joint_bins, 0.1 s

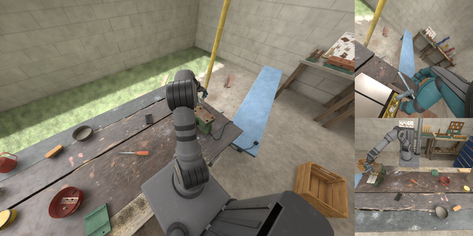R joints 20 30 -24 92 -29 49 84, 383 -380 1016, 0 1 -100, -29 -96 0, 52, tips 13 6 104, 20 72 105, 5 71 105. Torso joints 593. Base. Head -38 52. Camera 0 111 1559, 49 -39 -78, -62 -78 0

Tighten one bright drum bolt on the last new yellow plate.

149 119 145 136 142 108 79 167 128 128 128 128 128 128 128 128 128 128 128 128 128 128 128
